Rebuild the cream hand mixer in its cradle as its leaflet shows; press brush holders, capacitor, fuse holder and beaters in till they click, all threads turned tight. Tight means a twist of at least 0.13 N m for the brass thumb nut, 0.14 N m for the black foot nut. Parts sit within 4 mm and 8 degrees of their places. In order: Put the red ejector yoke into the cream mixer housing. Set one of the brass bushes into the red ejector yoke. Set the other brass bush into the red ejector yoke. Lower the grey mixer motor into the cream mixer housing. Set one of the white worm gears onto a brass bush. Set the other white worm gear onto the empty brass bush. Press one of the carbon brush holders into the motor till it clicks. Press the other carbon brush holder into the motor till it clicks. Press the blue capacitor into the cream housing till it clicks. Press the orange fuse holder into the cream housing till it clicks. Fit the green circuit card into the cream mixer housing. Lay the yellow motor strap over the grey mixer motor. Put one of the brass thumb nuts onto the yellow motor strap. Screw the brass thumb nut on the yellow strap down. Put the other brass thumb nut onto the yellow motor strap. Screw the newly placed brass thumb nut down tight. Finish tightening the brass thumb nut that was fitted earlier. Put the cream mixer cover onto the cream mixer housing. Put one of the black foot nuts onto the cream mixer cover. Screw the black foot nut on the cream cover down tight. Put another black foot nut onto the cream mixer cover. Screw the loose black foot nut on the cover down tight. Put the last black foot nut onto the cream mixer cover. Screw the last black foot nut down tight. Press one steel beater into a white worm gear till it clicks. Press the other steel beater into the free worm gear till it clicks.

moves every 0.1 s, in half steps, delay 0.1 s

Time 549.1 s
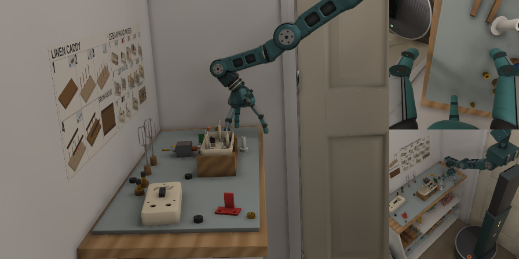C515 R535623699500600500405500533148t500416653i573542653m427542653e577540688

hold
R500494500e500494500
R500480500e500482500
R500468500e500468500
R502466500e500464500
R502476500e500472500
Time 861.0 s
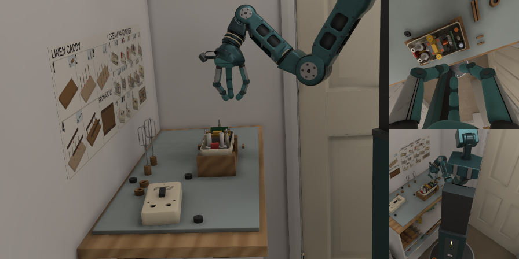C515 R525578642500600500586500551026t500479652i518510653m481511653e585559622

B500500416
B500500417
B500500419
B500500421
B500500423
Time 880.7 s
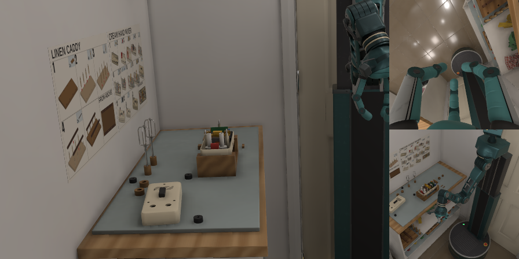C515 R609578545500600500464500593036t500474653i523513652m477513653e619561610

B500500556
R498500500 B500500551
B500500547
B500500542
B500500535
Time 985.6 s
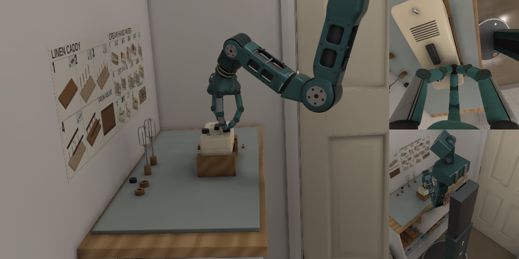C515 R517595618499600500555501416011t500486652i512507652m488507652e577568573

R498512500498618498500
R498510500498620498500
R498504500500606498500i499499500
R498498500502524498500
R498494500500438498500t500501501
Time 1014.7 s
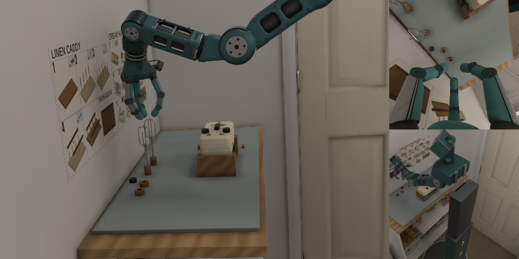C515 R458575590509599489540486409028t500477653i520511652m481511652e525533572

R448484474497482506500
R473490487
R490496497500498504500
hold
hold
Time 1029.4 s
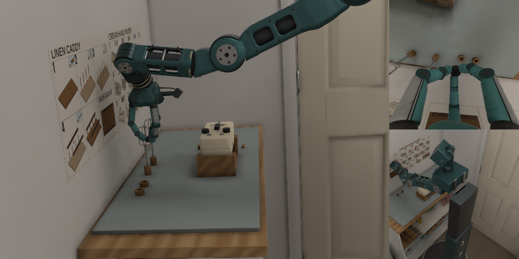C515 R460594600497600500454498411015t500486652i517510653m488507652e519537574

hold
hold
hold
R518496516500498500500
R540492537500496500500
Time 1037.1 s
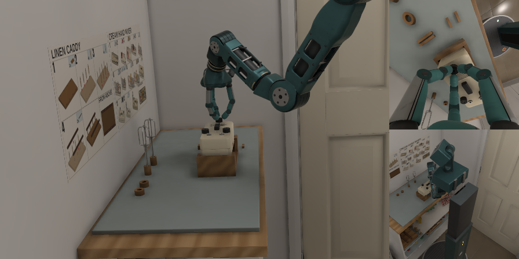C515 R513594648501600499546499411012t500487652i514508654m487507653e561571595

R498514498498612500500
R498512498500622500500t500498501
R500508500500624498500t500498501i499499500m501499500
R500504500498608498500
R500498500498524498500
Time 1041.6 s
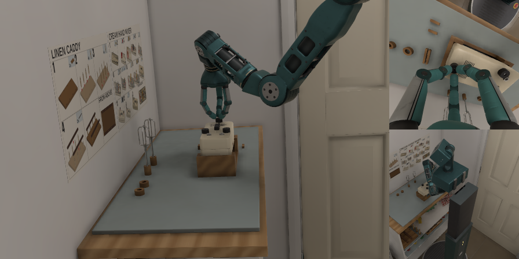C515 R512594648500600499486499401010t500486653i512507653m489507652e555568595

R502500502502474500500
Rm499500500
hold
R500502498500492500500
R502508498498452500500
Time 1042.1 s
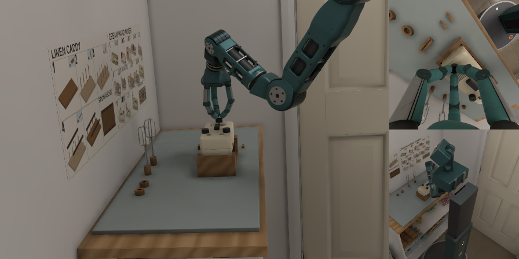C515 R512594648500600500517500402010t500486653i512507653m489507652e558570594

R502512500498422500500
R500512500500484502500
R500514500500568500500t500501500
R498514500500612498500
R498512500500622498500
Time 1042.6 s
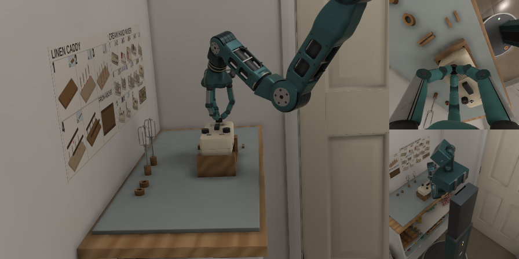C515 R513595648499600499527500404011t500486652i511507653m488507652e560571594

R498510500500624498500
R498504500500608498500
R498498500500524498500m501500501
R498494500500434498500
R500494500500390500500i500500499
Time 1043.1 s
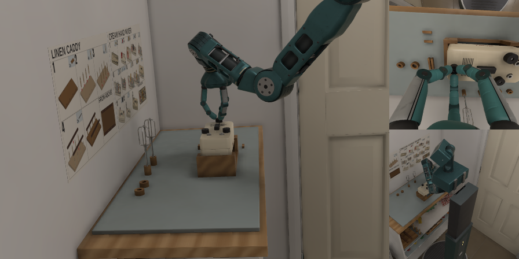C515 R512595648500600500448499415011t500487652i512507653m488507652e551564597

R502498498500382500500
R504504500500380500500
R502512502500396502500
R500514502500478502500
R502516500500568500500t500499500m499500500
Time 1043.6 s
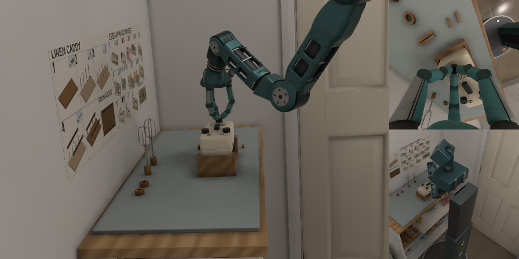C515 R512594648500600500546499411010t500487652i512507652m489506653e561571595

R500516500500614498500
R500514500500624498500i500500501
R500510502498624498500
R502504502498608498500t500501500
R502498500500524496500t500504498i496498498m504498498
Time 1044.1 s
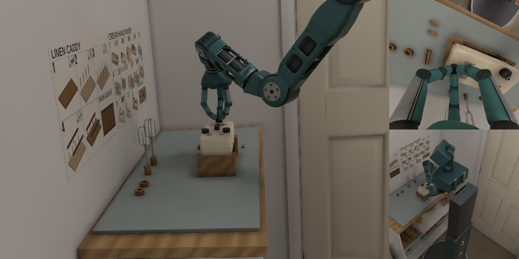C515 R512595648499600499462499408010t500486652i512507652m489506652e553566596

R500494500500434498500t500508497i492495496m509495496
R500494498500390500500t500506497i493496496m508496496
R502496500502382500500t500497501i500500501m498501501
R504504500502382500500t500496502m496502502
R502512500502396500500t500496502i503502502
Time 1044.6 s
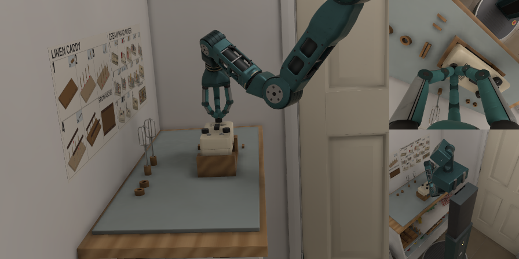C515 R512594648500600499508499400001t500491650i508505651m493504650e557569595

R500514502500480500500m498501501
R502516500498568500500m497502502
R500516498498612500500
R500514500498622498500m495503503
R500510500498624498500
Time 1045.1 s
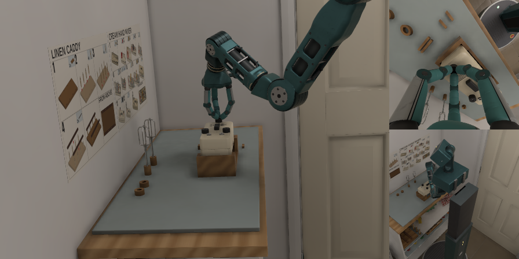C515 R512595648499600500506500400007t500487652i511507652m492505650e558570594

R500506502500610496500m494504504
R500500500500526496500m493504504
R500494500500436498500m493504505
R502496498498390498500m493504504
R504500498500382498500m498501501
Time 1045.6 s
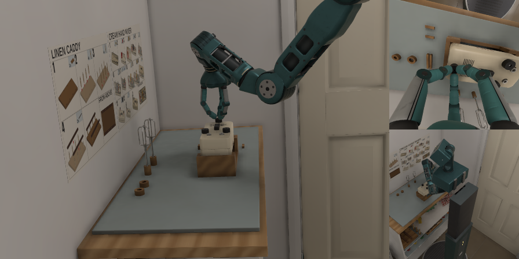C515 R512594648499600499465499406011t500487652i512507653m487507653e553566596

R504506498502380500500m502499498
R502512500502396502500m504498498
R500512502500480502500
R500514500498570500500m502499499
R500514498498612498500
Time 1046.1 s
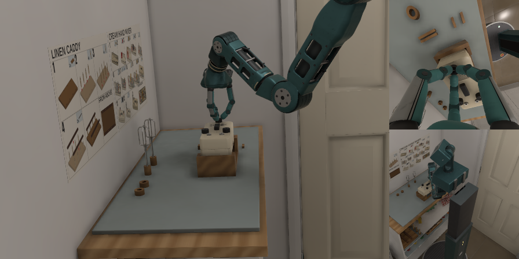C515 R512595648499600500544500410011t500487652i512507652m486508653e561572594

R498512498498622498500m503498498
R498508500498624498500t500499501
R500504500500610498500m503498499
R500498500500526498500
R502492500500436498500
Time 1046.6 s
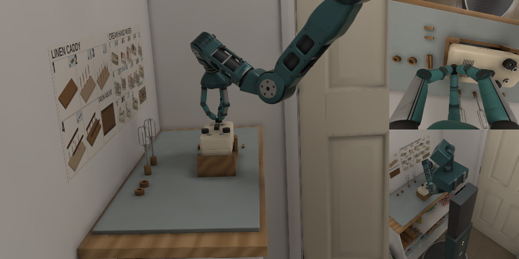C515 R512595648499600500446499416011t500487652i512507653m488507652e551564597

R504494498500390498500
R504498498500382498500m499500500
R502506500500380500500
R500512500500396500500
R500514500500480500500m499501501
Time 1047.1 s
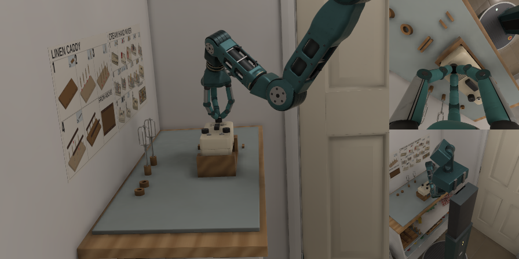C515 R512594648500600499530499405010t500486653i512507653m490506652e559571594

R502516500498570500500
R502516498498612500500t500500499m497502502
R500514500500622498500m496502503
R500510502498624496500t500501499
R500506502498608496500m494503504
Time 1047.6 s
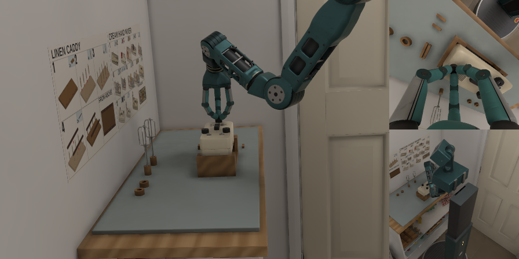C515 R512595648499600500484499401008t500486652i511507652m492505650e555568595

R502498502500526496500
R502494500500436498500t500501500m493504505
R502496498500392500500m493504504
R502498498502390500500m497501501
R502498500502430500500m502499498
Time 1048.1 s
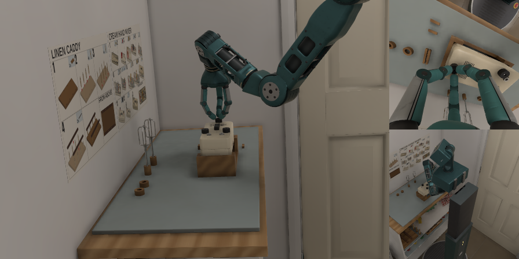C515 R512594648500600499486499401012t500487652i512507653m486508654e555568595

R502500500m503498498
R500502500500496500500
hold
hold
hold
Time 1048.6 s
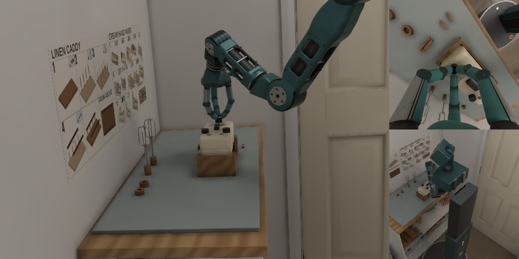C515 R512594648500600500518500402010t500487652i512507653m488507653e558570594

hold
R502500500
hold
hold
hold
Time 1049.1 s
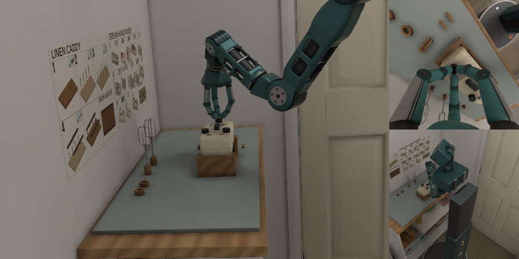C515 R512594648500600500517500401010t500487652i512507653m488507653e558570594

R500506500500450500500
R498512500500418500500
R500512500500480500500
R500514500500568500500t500499501
R498514500498612500500m501499499
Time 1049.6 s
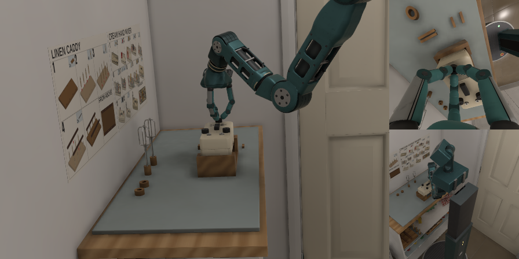C515 R512595648500600500543500410010t500487652i512507652m488507653e561572594

R498512500498622498500
R498508500498622498500
R498504500500606498500t500498501
R500498500500522498500m501499500
R500492500500434498500
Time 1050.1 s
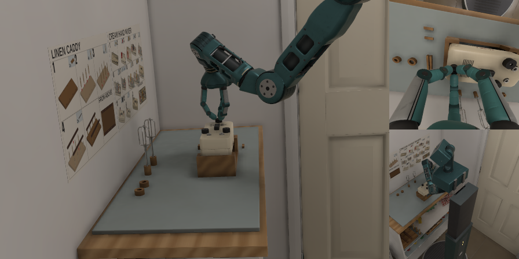C515 R512595648499600500445499416010t500488652i512507653m488507652e551564597

R502494498500390500500
R502498498500380500500
R502506500500378500500t500501500
R500510502500396502500m499500500
R500512502500480502500
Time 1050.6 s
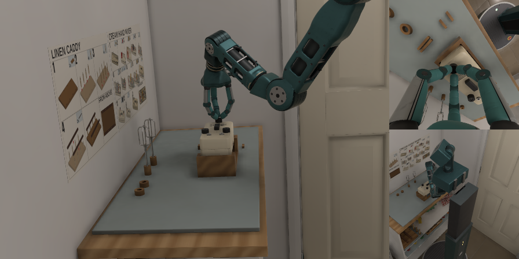C515 R512594648501600499530499405010t500486653i512507653m489506652e559571594

R500514500500570500500
R498514498500612500500t500499500
R498512498500622498500m500500501
R498508500498624498500
R500504502498608498500
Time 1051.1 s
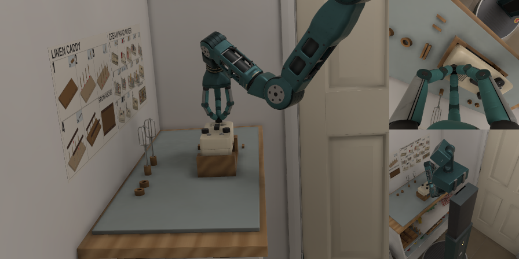C515 R512595648499600500483500401010t500487652i512507652m489507652e555568595

R500498500500524498500
R500492500500436498500m499500501
R500494498500390500500
R502498498500380500500
R504506500502380500500
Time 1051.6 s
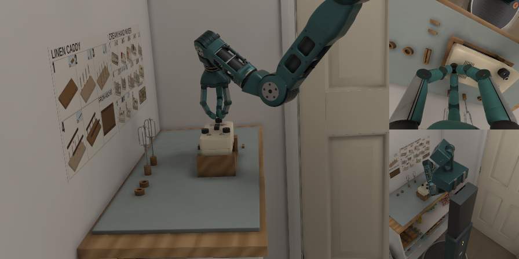C515 R512594648500600499486499401011t500486652i512507653m488507653e555568595

R502512502502398502500
R500514502500480502500
R500514500498568500500
R500514498498612498500
R500512498500624498500m501499499
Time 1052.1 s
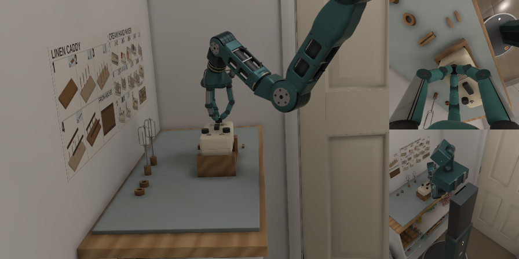C515 R512595648499600500527500404010t500487652i511507652m488507653e560571594

R500508500500626498500
R500504500498608498500
R500498500498524498500m501499500
R500492500500434498500
R502494498500392498500
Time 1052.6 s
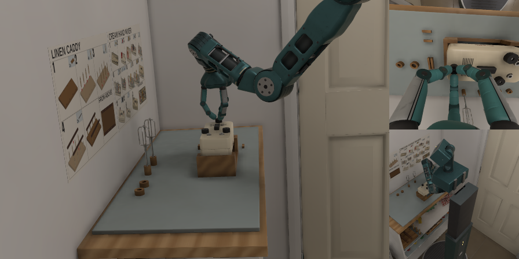C515 R512595648499600499448499414010t500486652i512507653m488507652e551564597

R504498498500382500500
R504506500500380500500
R502510500502396502500m499500500
R500512502502480502500
R500514500500568500500
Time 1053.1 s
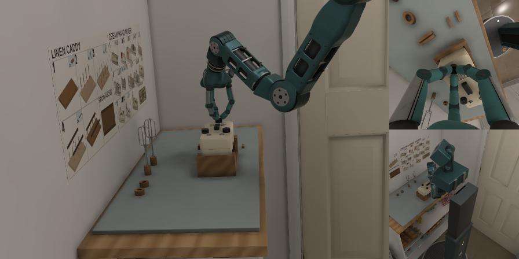C515 R512595648500600500546500411010t500486653i512507653m489506652e561572594

R500514498498612498500
R498512500498624498500
R500508502498626498500t500501500m499501502
R500504502500608498500
R500498502500526496500
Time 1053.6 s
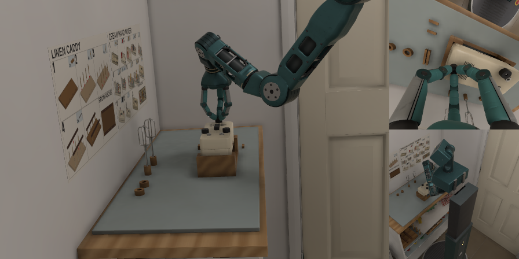C515 R512595648499600499462499408010t500486653i512507652m489506651e553566596

R502492500500436498500
R502494498500390498500
R504498498500380500500
R504506500500380500500m500500499
R502512500502396500500
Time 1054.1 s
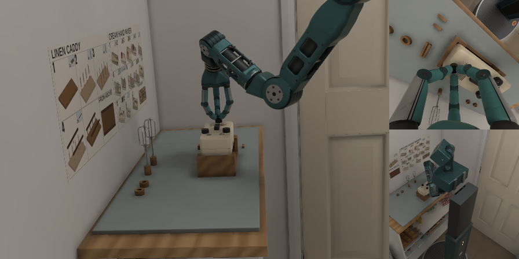C515 R512594648500600499508499400010t500487653i512507653m488507653e557569594

R500514502500480500500
R500514500498570500500t500499500
R498514498498614500500m501499500
R498512498500624500500
R498508500500624498500
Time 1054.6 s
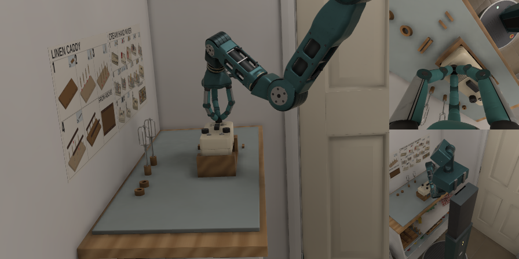C515 R512595648499600500506500400010t500487652i512507652m488507652e557570594

R498504500498608498500
R498498500498526498500
R500492500500436498500t500499501m501499500
R502494500500390498500t500499501
R504496498502390498500
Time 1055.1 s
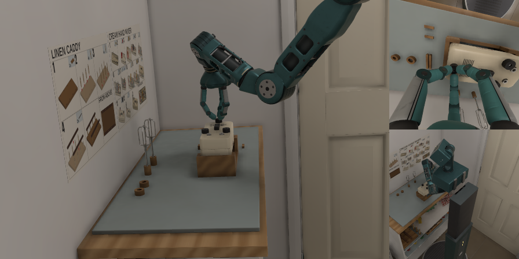C515 R512594648499600499464499407010t500486652i512507653m489507652e553566596

R504498500502430500500
Rt500501499m499500500
R498502502500496500500
R498502500
hold
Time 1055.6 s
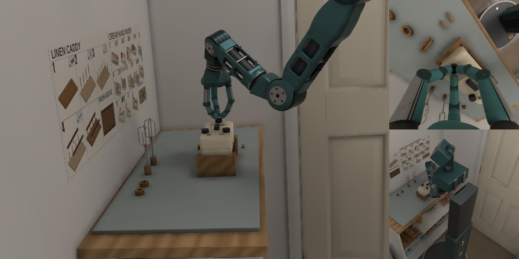C515 R512594648500600500517500402010t500487652i512507652m489507652e558570594

R502500498500492500500
R502506498498452500500
R502512500498424500500
R500512502500484502500
R500514500500568502500t500499501
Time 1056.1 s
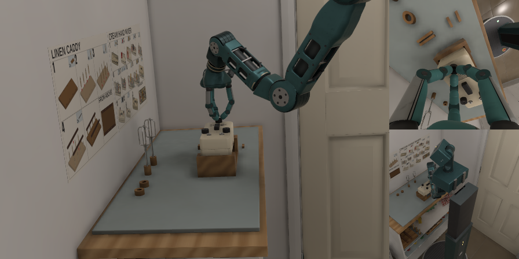C515 R512595648501600500546499411010t500487652i512507652m488507652e561571594

R500514498500612500500
R500512498498622498500
R498508500498622498500t500498501
R500504500498606496500m501499500
R500498500500524496500t500498502
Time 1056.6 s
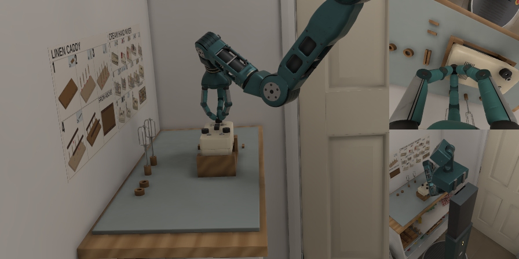C515 R512595648499600500461499408010t500488652i512507652m488507652e553566596

R500492498500436498500
R500494498500390500500
R502498498500380500500t500500499
R504506500500380500500t500501499
R502510502500396502500
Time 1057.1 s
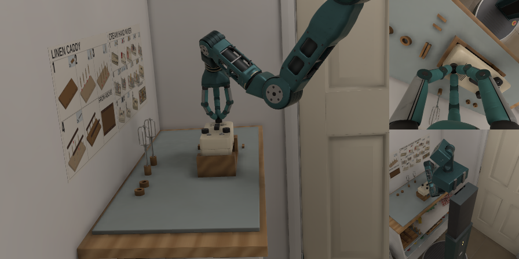C515 R512594648501600499508499400010t500486653i512507652m489506652e557569594

R500512502500480502500m499500500
R500514500500568500500
R500514500500612500500
R500512500500622498500
R500508500498624498500m499501501
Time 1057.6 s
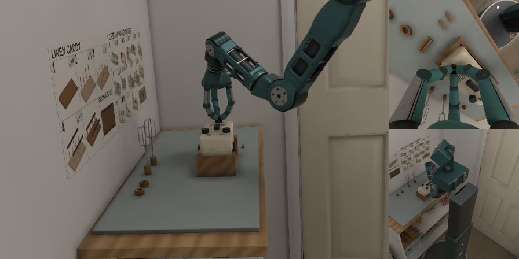C515 R512595648499600500506500400010t500487652i512507652m489506651e558570594

R500504502498610498500m499501502
R500498500500526498500
R500492500500436498500
R502494498500390498500
R504498498500380498500m501500499
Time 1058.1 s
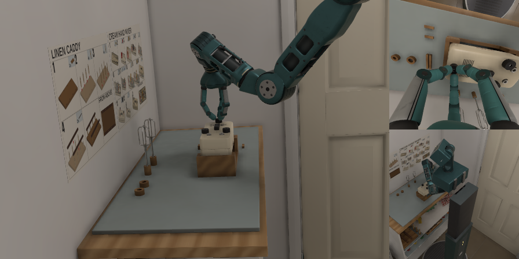C515 R512594648499600499464499407011t500487653i512507653m488507653e553566596

R504506500500380500500
R502510502502398502500
R500512502502480502500
R500514500500568500500
R498514498498612500500
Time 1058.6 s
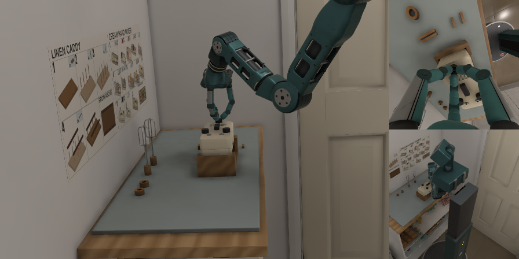C515 R512595648500600500544500410010t500487652i512507652m488507652e561572594

R498512498498624498500
R498508500498624498500
R498504500500608498500
R500498500500526498500
R500492500500434498500
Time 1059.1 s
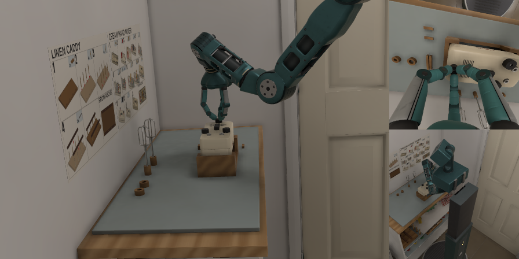C515 R512595648499600500446499416010t500487652i512507652m488507652e551564597

R502494500500390498500
R504498498500382498500
R504506498500380500500
R500510500500396502500
R500512502500480502500
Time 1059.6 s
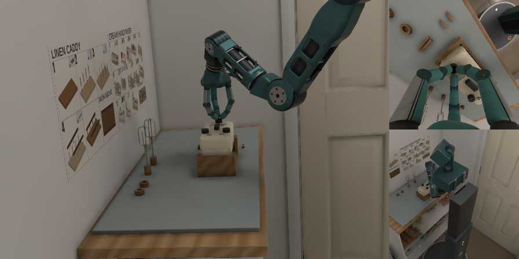C515 R512595648501600499530499405010t500487653i512507652m488507652e559571594

R500514500500568500500
R500514498500612498500
R500512498498624498500
R500508500498626498500t500498501
R500504500498608498500
